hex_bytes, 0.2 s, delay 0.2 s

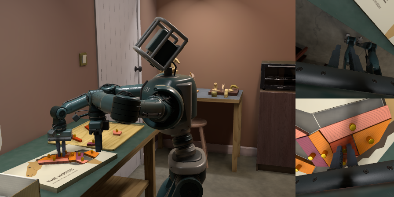R -434 575 1527, 0 100 1, -100 0 -6, 12. L -206 453 1264, 1 100 0, 4 0 100, 22. Base. Camera 616, 0 20 98, 100 2 0

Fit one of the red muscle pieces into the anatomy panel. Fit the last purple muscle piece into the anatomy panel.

800800800800800800C23800800800800800800CD3800800800
